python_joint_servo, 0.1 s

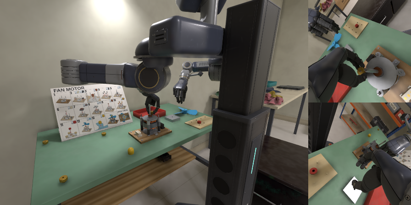R joints 72 96 -91 112 130 -76 -76, 319 -193 152, 0 0 -100, -34 94 0, 40, tips 15 19 124, 24 74 125, 6 74 125, -10 41 66, -21 39 59. L joints 37 93 -95 110 107 -58 -40, 351 29 115, 9 9 -99, 28 95 11, 16, tips 18 -30 124, 24 -59 125, 7 -61 125, -10 -41 57, -22 -42 51. Torso joints 528. Base. Camera -311 503 388, 78 -58 -26, -60 -80 -2
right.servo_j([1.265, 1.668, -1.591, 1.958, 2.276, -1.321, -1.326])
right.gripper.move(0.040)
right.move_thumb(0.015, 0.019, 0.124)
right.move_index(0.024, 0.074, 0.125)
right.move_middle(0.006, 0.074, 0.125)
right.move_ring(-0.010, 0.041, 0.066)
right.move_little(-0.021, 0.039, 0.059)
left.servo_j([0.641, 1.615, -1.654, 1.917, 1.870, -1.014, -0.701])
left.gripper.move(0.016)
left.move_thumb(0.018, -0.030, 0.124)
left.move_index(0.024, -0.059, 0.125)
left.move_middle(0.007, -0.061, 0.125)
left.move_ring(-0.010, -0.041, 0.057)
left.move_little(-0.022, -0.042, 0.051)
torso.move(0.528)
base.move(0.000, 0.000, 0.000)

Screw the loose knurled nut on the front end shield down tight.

right.servo_j([1.265, 1.671, -1.586, 1.956, 2.281, -1.325, -1.325])
right.gripper.move(0.039)
right.move_ring(-0.010, 0.041, 0.065)
right.move_little(-0.021, 0.039, 0.060)
left.servo_j([0.537, 1.546, -1.590, 1.753, 2.013, -1.286, -1.207])
left.gripper.move(0.001)
left.move_thumb(0.015, -0.048, 0.118)
left.move_index(0.022, -0.052, 0.122)
left.move_middle(0.006, -0.053, 0.122)
left.move_ring(-0.011, -0.041, 0.057)
left.move_little(-0.021, -0.042, 0.051)
torso.move(0.526)
